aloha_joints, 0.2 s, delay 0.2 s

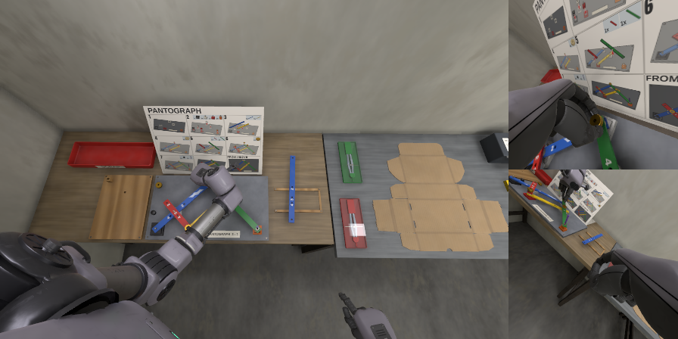R joints -38 27 131 41 -57 -34, 251 -270 166, 0 0 -100, 70 71 0, 0, tips 33 78 95, 26 110 121, 5 40 64, -11 37 59, -27 36 54. L joints -3 -1 76 -39 -75 98, 368 362 49, 0 -1 -100, -5 -100 1, 17, tips 15 -31 124, 22 -63 125, 5 -61 125, -12 -43 55, -28 -41 50. Torso joints 623. Base. Head 35 68. Camera 207 33 939, 31 22 -93, 57 -82 0
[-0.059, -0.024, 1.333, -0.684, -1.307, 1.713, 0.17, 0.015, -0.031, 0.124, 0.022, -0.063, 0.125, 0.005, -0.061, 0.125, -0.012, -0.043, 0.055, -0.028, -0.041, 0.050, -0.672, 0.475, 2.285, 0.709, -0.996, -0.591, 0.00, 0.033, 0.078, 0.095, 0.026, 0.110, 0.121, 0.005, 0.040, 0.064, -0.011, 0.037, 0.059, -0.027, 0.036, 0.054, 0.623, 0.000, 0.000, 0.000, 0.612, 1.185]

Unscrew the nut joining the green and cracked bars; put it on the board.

[0.235, 0.011, 1.024, -0.385, -1.774, 2.474, 0.02, 0.019, -0.060, 0.112, 0.021, -0.047, 0.119, 0.005, -0.047, 0.118, -0.012, -0.043, 0.055, -0.027, -0.040, 0.051, -0.672, 0.476, 2.285, 0.710, -0.997, -0.591, 0.00, 0.033, 0.078, 0.094, 0.026, 0.110, 0.121, 0.005, 0.040, 0.065, -0.011, 0.037, 0.059, -0.027, 0.036, 0.054, 0.623, 0.000, 0.000, 0.000, 0.611, 1.186]
